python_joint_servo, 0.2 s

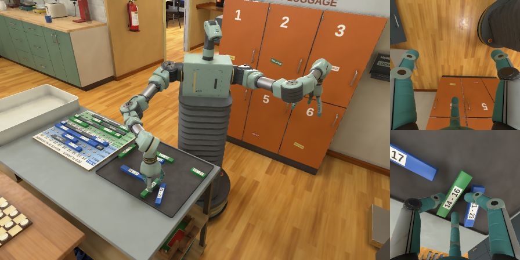R joints 71 31 -71 66 -145 112 117, 608 -255 43, -1 0 -100, 53 85 0, 44, tips 0 -30 146, 26 15 146, -26 15 146. L joints 99 22 72 114 32 125 87, 182 582 256, 0 0 -100, 0 -100 0, 142, tips 0 82 147, 71 -41 147, -71 -41 147. Torso joints 354. Base. Camera 1407 -108 904, -83 4 -56, 1 100 6
right.servo_j([1.245, 0.539, -1.231, 1.149, -2.528, 1.961, 2.047])
right.gripper.move(0.044)
right.move_thumb(0.000, -0.030, 0.146)
right.move_index(0.026, 0.015, 0.146)
right.move_middle(-0.026, 0.015, 0.146)
left.servo_j([1.724, 0.386, 1.249, 1.992, 0.565, 2.183, 1.524])
left.gripper.move(0.142)
left.move_thumb(0.000, 0.082, 0.147)
left.move_index(0.071, -0.041, 0.147)
left.move_middle(-0.071, -0.041, 0.147)
torso.move(0.354)
base.move(0.000, 0.000, 0.000)

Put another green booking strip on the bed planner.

right.servo_j([1.244, 0.542, -1.231, 1.150, -2.527, 1.960, 2.044])
right.move_index(0.026, 0.014, 0.146)
